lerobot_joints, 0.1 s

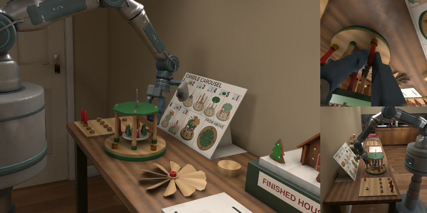R joints 8 63 77 -12 59 159, 599 -123 84, -33 -14 -93, 37 -93 1, 12. Torso joints 375. Base. Camera -234 -1080 481, 64 72 -25, 75 -66 5
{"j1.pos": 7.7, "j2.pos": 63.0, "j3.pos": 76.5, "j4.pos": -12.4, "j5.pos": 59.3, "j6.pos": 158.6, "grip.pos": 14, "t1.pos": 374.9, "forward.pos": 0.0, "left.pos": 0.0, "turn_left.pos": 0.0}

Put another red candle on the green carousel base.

{"j1.pos": 7.8, "j2.pos": 64.1, "j3.pos": 76.2, "j4.pos": -12.5, "j5.pos": 58.5, "j6.pos": 158.7, "grip.pos": 10, "t1.pos": 374.9, "forward.pos": 0.1, "left.pos": 0.0, "turn_left.pos": 0.0}
